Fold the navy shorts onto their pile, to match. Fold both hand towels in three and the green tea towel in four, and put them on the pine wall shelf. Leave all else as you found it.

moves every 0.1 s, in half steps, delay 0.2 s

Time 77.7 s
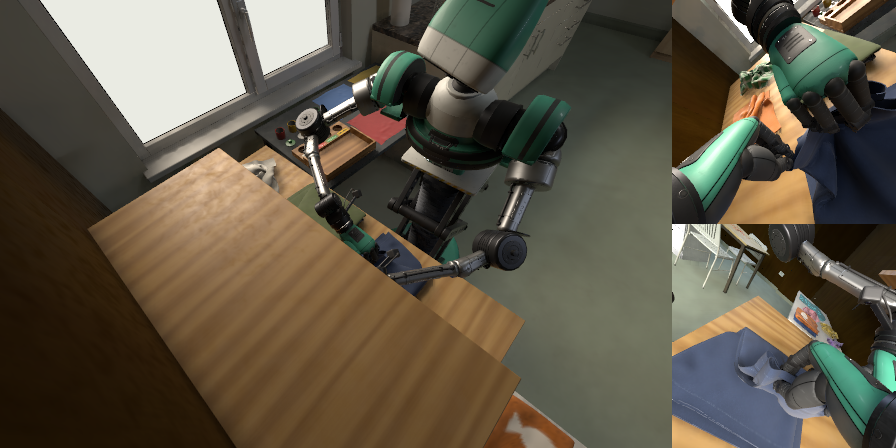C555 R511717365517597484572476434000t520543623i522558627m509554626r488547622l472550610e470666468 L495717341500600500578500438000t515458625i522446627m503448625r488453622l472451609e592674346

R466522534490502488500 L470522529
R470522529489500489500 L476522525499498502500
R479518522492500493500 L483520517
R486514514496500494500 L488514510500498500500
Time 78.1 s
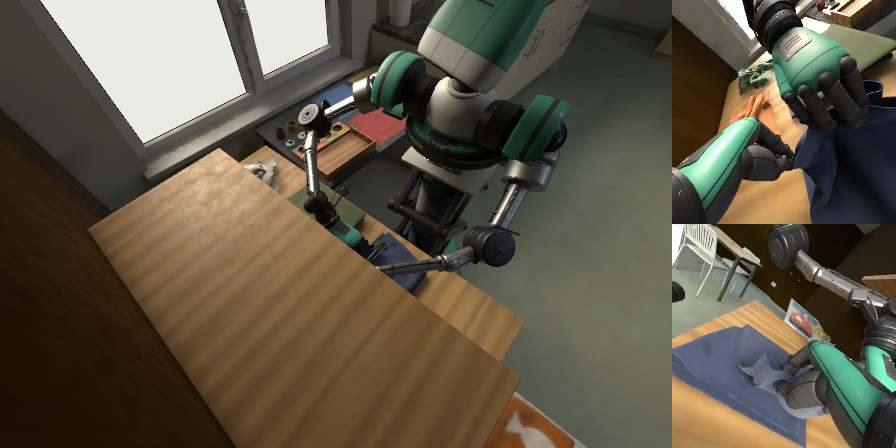C555 R504721371525594477569466436000t520543623i522558627m509554626r488548622l472550610e471669478 L489721348500600500580500440000t515458625i522446627m503448625r488453622l472451609e587675350

R493508508 L494508504
R499502504498500499500
hold
hold
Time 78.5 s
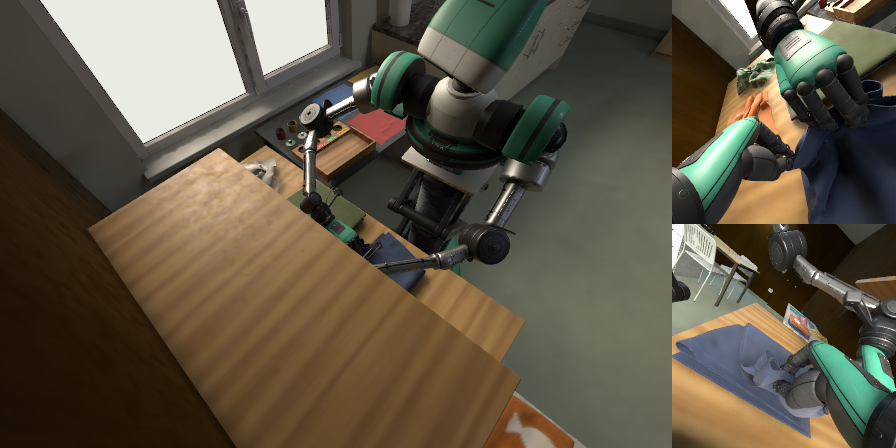C555 R502724373528593475568463437000t520543623i522558627m509554626r488548622l472550610e472670480 L488723349500600500580500440000t515458625i522446627m503448625r488453622l472451609e586676351

hold
R497502501501500503500 L499502502
R494506504e496492500 L497506501
R490510505503502503500 L497512503
R486514508504502506500 L496516505
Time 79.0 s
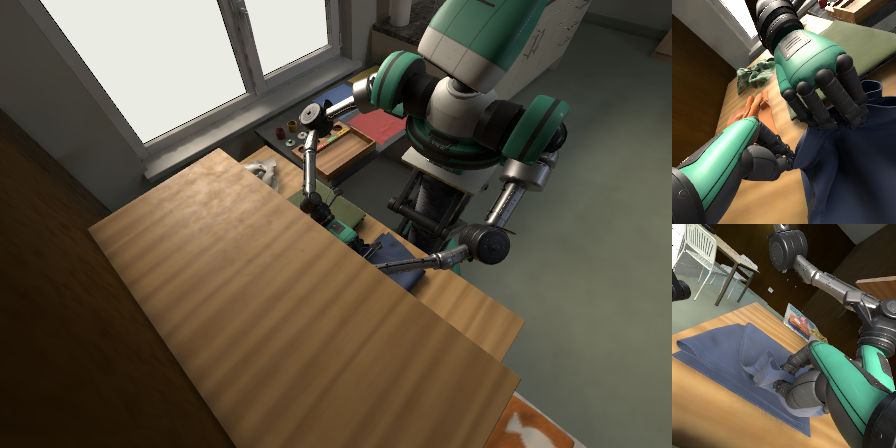C555 R501724373527593475569463437000t520543623i522558627m509554626r488548622l472550610e472670480 L488724349500600500580500440000t515458625i522446627m503448625r488453622l472451609e586676351

R484518509505502508500 L493520506499500502500
R484520509507500509500 L493522506
R485520507507500509500 L493524506
R487518506507500509500 L493522506
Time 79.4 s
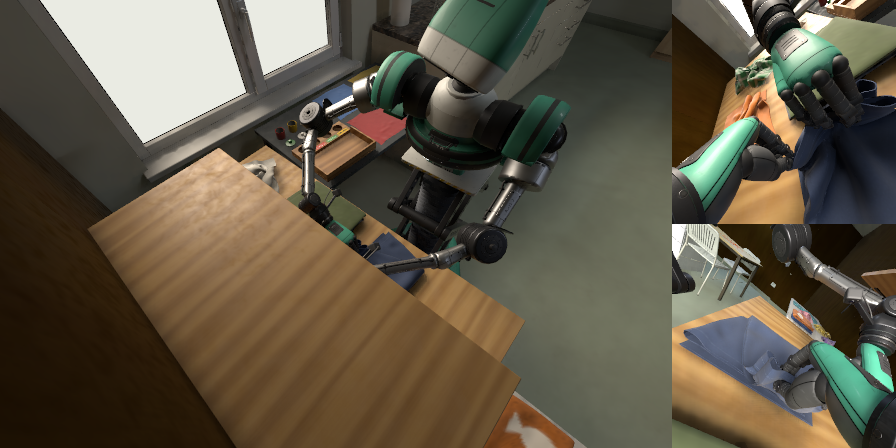C555 R498728375523595479570469435000t520543623i522558627m509554626r488548622l472551610e471669479 L486728350500600500580500440000t515458625i522446627m503448625r488453622l472451609e585677353

R490514505505502508500 L496516505
R494510504504502506500 L497512503
R497504503503500503500
hold
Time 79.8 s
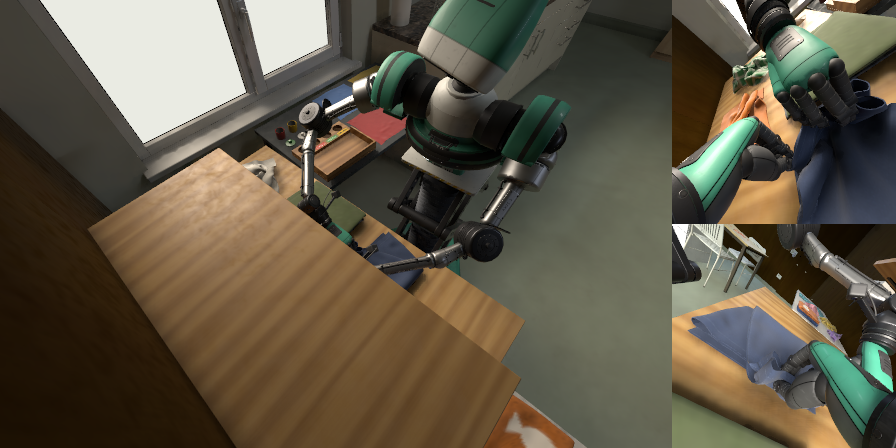C555 R496731376518597483571475434000t520543623i522558627m509554626r487548622l472551610e471669479 L485731351500600500580500440000t515458625i522446627m503448625r488453622l472451609e583678354

hold
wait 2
Rt501533480i498474487m496487493r500501500l500500499 Lt506460476i496526487m502509495r500498500l500498500
R500500500t498516492i499488494m496496496r499508500l498507500 Lt503480490i498511495m501499498r499492500l499492501
Rt496493500i500502498m498508499r500513500l500514500 Lt500506498i499493498m501489500r499482500l499481501
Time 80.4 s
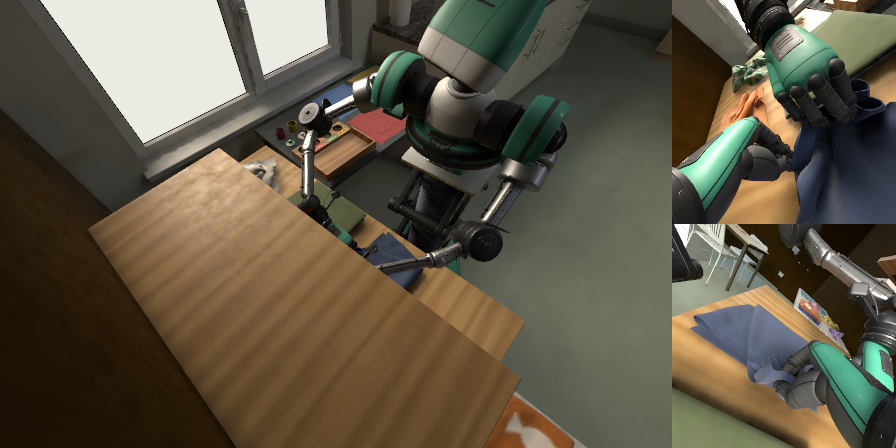C555 R496731376517597484571476434000t519543623i521558627m507554626r487548622l472551610e471669478 L485731351499600500580500440000t515458625i522446627m503448625r488453622l472451609e583678354

Rt496484502i500507499m500513500r500516500l501516500 Lt500516500i499487500m500486501r500485500l500480500
Rt496482502i500507499m500512500 Lt500519500i499485499m500486501r501492499l501487499
Rt497484502i500507500r500507500 Lt500518501i499490500m500492501r501494500
Rt499495501i500502500m500502500 Lt500512500i500498499m500498500
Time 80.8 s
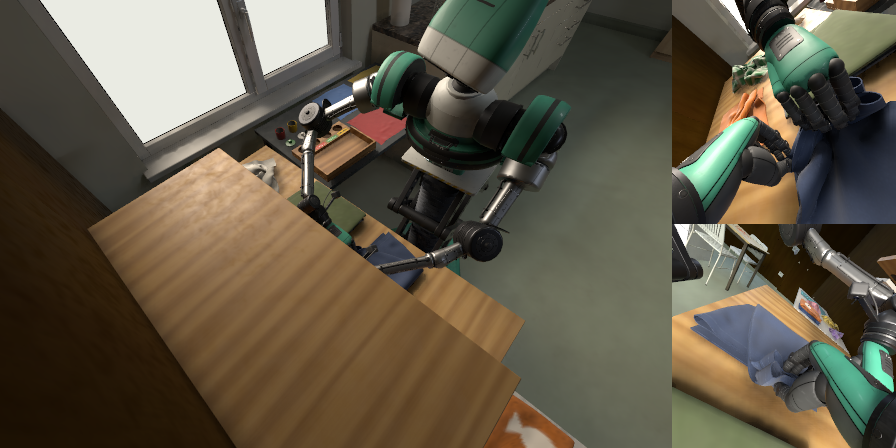C555 R496731376517597484571476434013t516534623i521562625m504563625r487562622l472565610e471669478 L485732351499600500580500440013t515465624i521437626m504436625r487437622l471433610e583678354

Rt500501500 Lt500508500m500501500
Rm500499500 Lt500504500
Ri500499500 Lt500501500i500501500
Lt499499500
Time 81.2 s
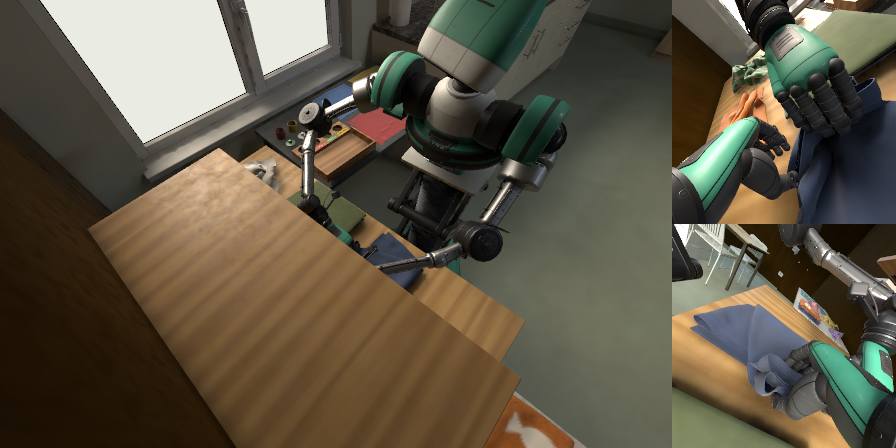C555 R496731376517597483571476434026t514526624i521566625m504567625r487566622l473568610e471669478 L485732351499600500580500440033t515480624i521432625m504432625r488433622l472430609e583678354

Lt499498501
Lt499497501
Lt499496501
hold
Lt500497500
Lt500498500
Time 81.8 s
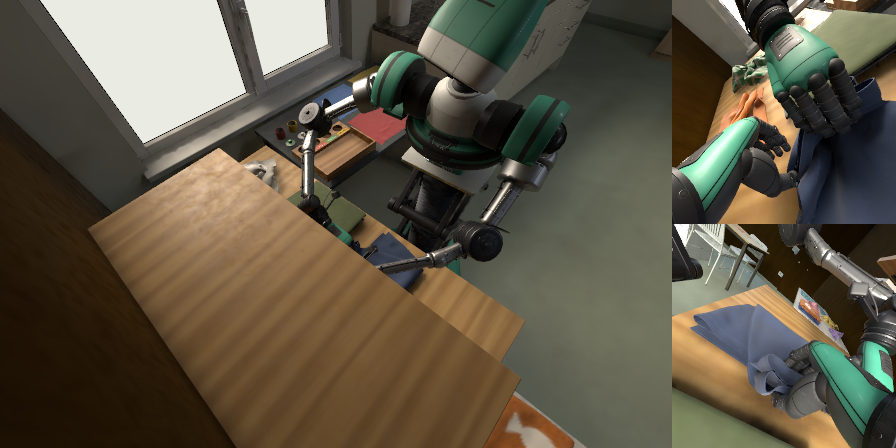C555 R496731376517597483571476434024t515527624i521566625m504566625r487567622l473568610e471669478 L485732351499600500580500440028t515476625i521433625m504432625r488433622l472430609e583678354

R499498502 L499500502t500498500
R496498505503500503500
R490496509506500507500 L497502503
R486494514509500510500 L494504504501498498500
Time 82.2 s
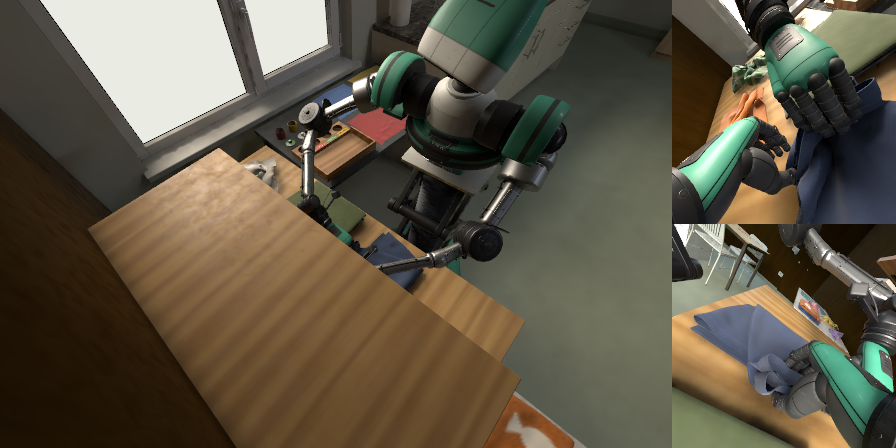C555 R495731377516598485572478434024t515527624i521566625m504566625r487567622l473568610e471668478 L485732352499600500580500440025t515473625i521433625m504432625r488433622l472430609e583678354

R482494519510500512500 L493504508
R478492524514500514500 L490502509500498500500t500501499
R475490527513502511500 L490504509500496500500
R472486530509506510500 L487504512500492500500
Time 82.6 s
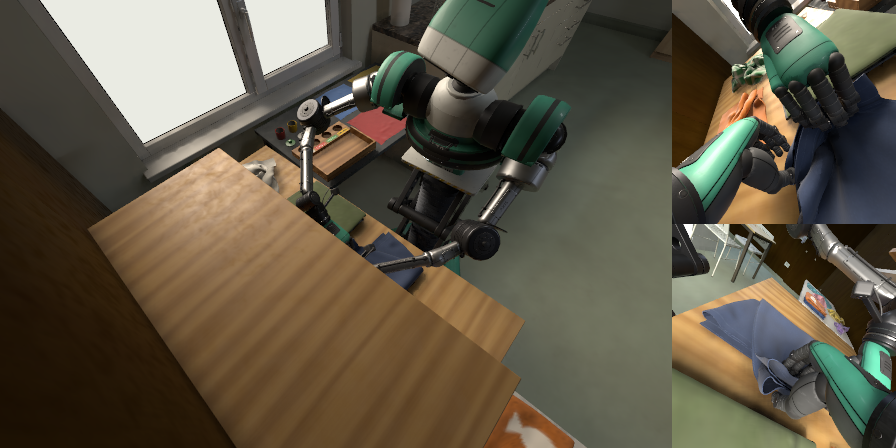C555 R491730381508599493573490432024t515527624i521566625m504566625r487567622l473568610e469665480 L483732353500600500581500441025t515473624i521433625m504432625r488433622l472430609e581677356

R471484532506508507500 L484502513500492500500
R470482534507508505500 L482500515500492500500
R470482534507506505500 L482500515500490500500
R472482534506506507500 L481502516500490500500t501501501
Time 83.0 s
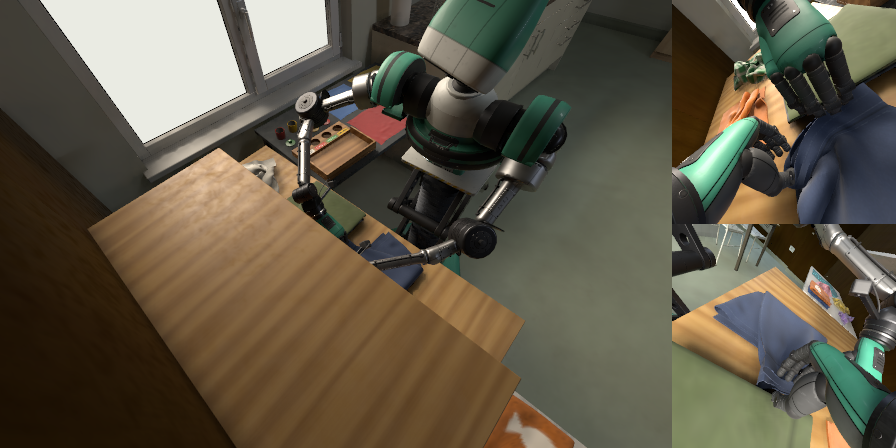C555 R485727388503600497569496428023t515528624i521566625m504566625r487567622l473568610e468661485 L480733356501600500584500446026t515474624i521433625m504432625r488433622l472430609e579677357

R472482534504508506500 L482502515500490500500
R474482535503510503500 L482500513500492500500t500500501
R474482535502512501500 L482500513499492502500
R476482536501512498500 L482500515499492502500e492494504
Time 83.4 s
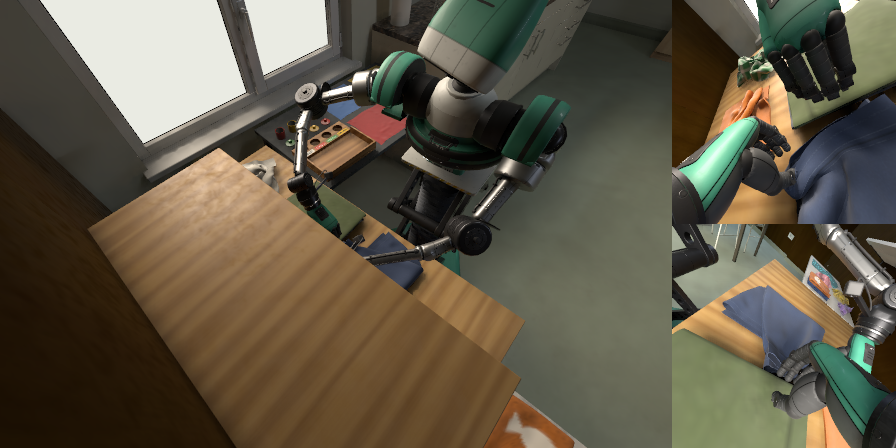C555 R479724394500600499566500425023t515528624i521566625m504566625r487567622l473568610e468656492 L477733358501600500587499451027t515474625i521433625m504432625r488433622l472430609e577677359

R478482537501514498500 L484500513500490500500e491492501
R482482538500512500500 L482498513500490500500e490492503
R481480540502512501500 L482500513500490500500e490492505
R481480540500512500500 L482498513500492500500e490490505
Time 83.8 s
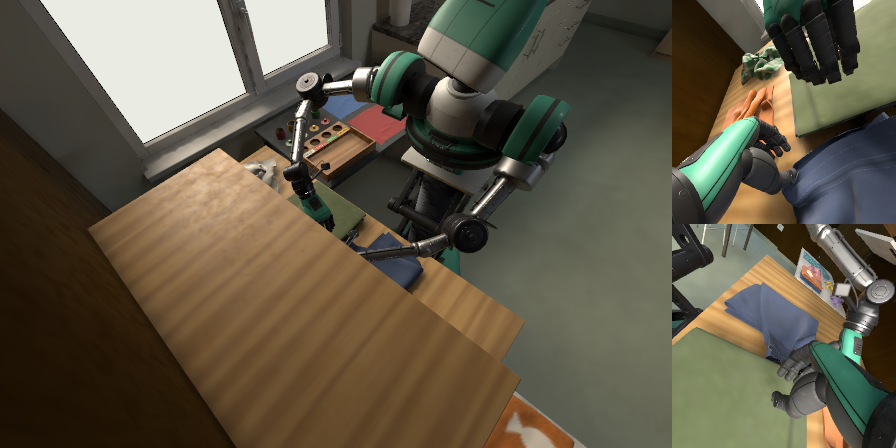C555 R475720401500600500559500419023t515528624i521566625m504566625r487567622l473568610e470651500 L473734361501600500590500457026t515474625i521433625m504432625r488433622l472430609e575676360

R483480539500512500500 L485498511500492500500e490490503
R487484536500512500500 L486498510499492502500e493492502
R489486528500510500500 L488500508499494502500e494492500
R492490522 L491500507500496500500e494492498
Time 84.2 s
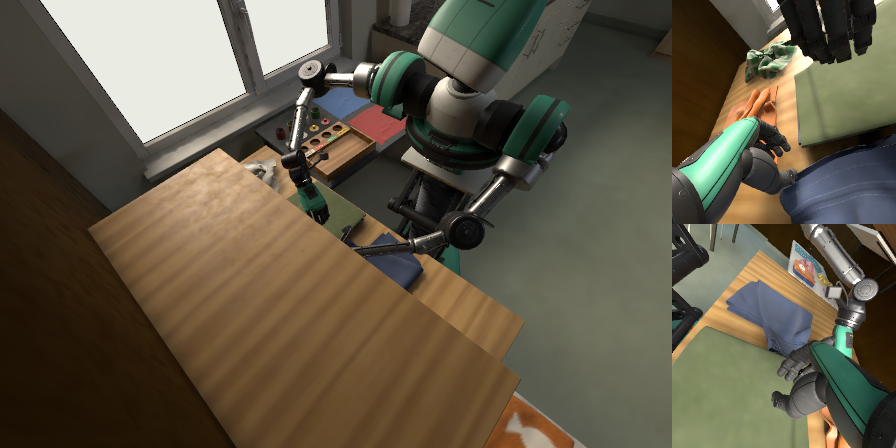C555 R471716409500600499552500414023t515528624i521566625m504566625r487567622l473568610e472644507 L470733363500600500593500463026t515474625i521433625m504432625r488433622l472430609e573674361

R495494513501504498500 Le496494499
hold
R499498502502500501500
hold
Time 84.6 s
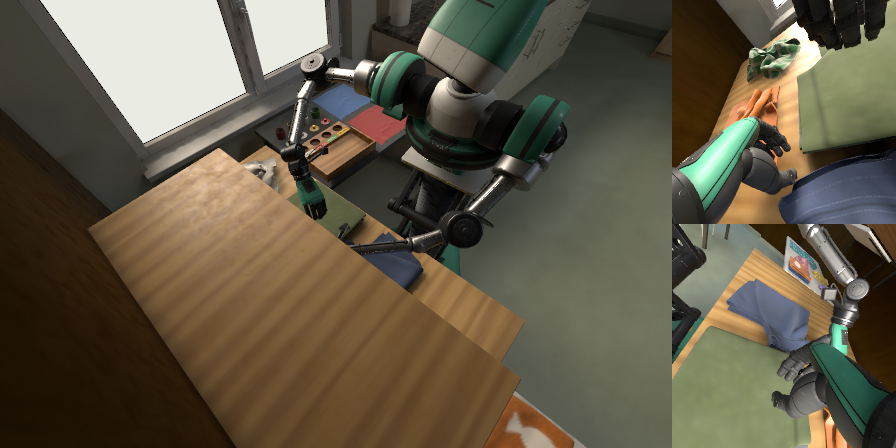C555 R470715412500600499548499412023t515528624i521566625m504566625r487567622l473568610e474642510 L468733364500600500593500464026t515474625i521433625m504432625r488433622l472430609e572672361

hold
hold
R505500498t500494500i500506500m500506500r500506499l500506500 L503484499499502502500t500505500i500495500m500495500r500495500l501495500e505492487
R512498496t500488500i500512500m500512500r500511500l500512500 L506468496501504503500t500510500i500489500m500490500r500489500l501489500e512484474
R524496492500498500500t500484500i500516500m500516500r501512500l500516500 L510450491502508505500t500515500i500485500m500485500r500488500l501486500e516482468
